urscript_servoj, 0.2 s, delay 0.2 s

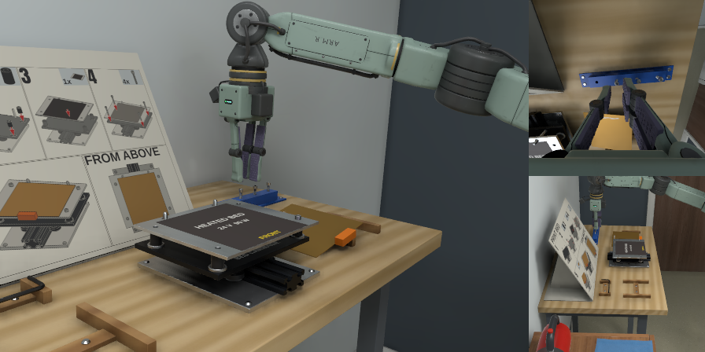R joints -17 106 -90 50 -78 100 35, 712 449 74, 1 0 -100, 55 -84 0, 19. Torso joints 584. Base. Camera -159 628 259, 95 -24 -21, -23 -97 5
servoj([-0.2926, 1.8429, -1.5660, 0.8804, -1.3679, 1.7433, 0.6131])
rq_move(215)
set_torso([0.584])
set_base([0.000, 0.000, 0.0000])

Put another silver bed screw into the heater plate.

servoj([-0.2805, 1.8158, -1.5763, 0.9126, -1.3780, 1.7133, 0.6280])
rq_move(224)
